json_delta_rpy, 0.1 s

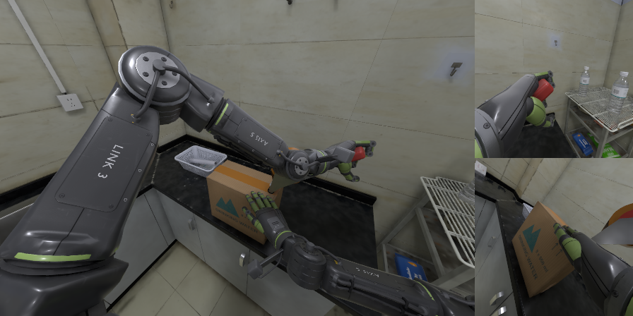R 426 93 967, 35 31 -88, 67 58 47, 30, tips 55 104 74, 27 144 97, 3 153 102, -19 144 98, -39 122 86. L 533 -148 1199, 18 -81 -56, -85 15 -50, 13, tips -5 -25 121, 27 -65 79, 5 -40 66, -10 -34 62, -20 -34 61. Base. Head 23 34. Camera 104 31 1455, 77 33 -55, 39 -92 0

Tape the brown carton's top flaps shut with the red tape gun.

{"right": {"grip": 0.16, "index": {"index_x": 0.1, "index_y": 1.2, "index_z": -1.0}, "middle": {"middle_x": 1.1, "middle_y": 0.9, "middle_z": 0.1}}, "left": {"position": {"x": -0.6, "y": -4.8, "z": -1.5}, "rotation": {"roll": 0.5, "pitch": -0.1, "yaw": 0.2}, "grip": 0.10}}
